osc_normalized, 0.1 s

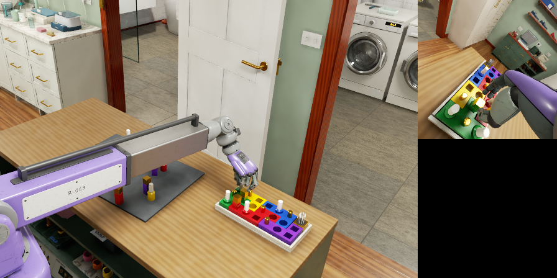R 847 -3 110, -1 2 -100, 27 -96 -2, 30, tips 15 25 122, 24 70 123, 7 70 123, -8 31 76, -18 32 69. Base. Camera 9 -794 982, 55 66 -52, 78 -62 5

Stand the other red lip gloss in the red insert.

[-0.076, 0.056, 0.024, 0.000, -0.001, 0.015, 0.34, 0.000, 0.000, 0.000, 0.000, 0.000, 0.000, 0.000, 0.000, 0.000, -0.006, -0.002, 0.008, 0.000, 0.000, 0.000, 0.000, 0.000, 0.000]
